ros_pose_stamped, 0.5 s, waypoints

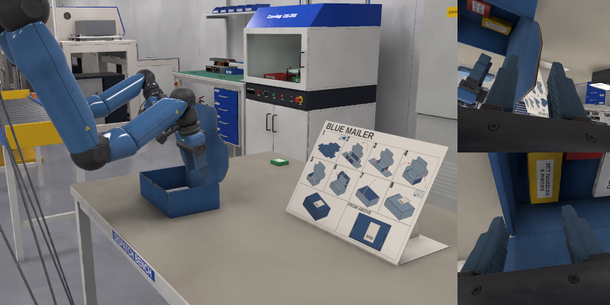R 547 -66 926, 20 7 -98, -13 99 5, 61. L 593 237 1003, 15 -69 -71, 96 26 -6, 34. Base. Camera -67 -1380 1342, 47 85 -24, 87 -49 -1
right_pose: {position: {x: 0.5466, y: -0.0657, z: 0.9264}, orientation: {x: -0.065, y: 0.992, z: 0.031, w: 0.104}}
right_gripper: {position: 0.0611}
left_pose: {position: {x: 0.5927, y: 0.2367, z: 1.0029}, orientation: {x: 0.553, y: 0.741, z: -0.251, w: 0.287}}
left_gripper: {position: 0.0343}
base: {forward: 0.0000, left: 0.0000, turn_left: 0.000}

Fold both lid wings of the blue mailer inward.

right_pose: {position: {x: 0.5567, y: -0.1646, z: 0.9699}, orientation: {x: -0.340, y: 0.914, z: 0.144, w: 0.169}}
right_gripper: {position: 0.0341}
left_pose: {position: {x: 0.5988, y: 0.2340, z: 1.0066}, orientation: {x: 0.557, y: 0.739, z: -0.249, w: 0.287}}
base: {forward: -0.0001, left: 0.0000, turn_left: 0.000}
